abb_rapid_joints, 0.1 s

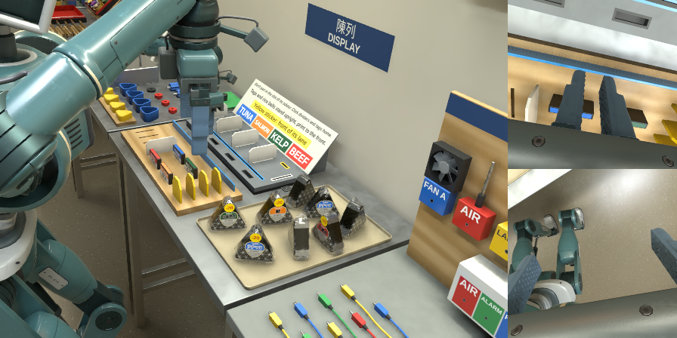R joints 164 59 -125 100 -50 115 -141, 324 -331 412, 0 0 -100, 0 -100 0, 110. L joints 86 58 -85 104 88 -92 61, 455 282 107, 1 0 -100, 26 -96 0, 16. Torso joints 390. Base. Camera 229 -979 725, 24 83 -50, 97 -25 7
T_ROB_R: MoveAbsJ [164.1,58.9,-124.5,100.0,-49.9,115.4,-141.0], vmax, fine, tool0;
T_ROB_R: g_MoveTo 110.0;
T_ROB_L: MoveAbsJ [86.2,58.4,-85.1,104.1,88.2,-91.8,60.8], vmax, fine, tool0;
T_ROB_L: g_MoveTo 16.0;
Set_torso [389.8];
Set_base [0.0,0.0,0.0];

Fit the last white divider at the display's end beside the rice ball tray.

T_ROB_R: MoveAbsJ [164.2,58.9,-124.5,99.9,-49.9,115.5,-141.0], vmax, fine, tool0;
T_ROB_L: MoveAbsJ [84.5,69.4,-84.9,117.7,88.4,-91.0,63.4], vmax, fine, tool0;
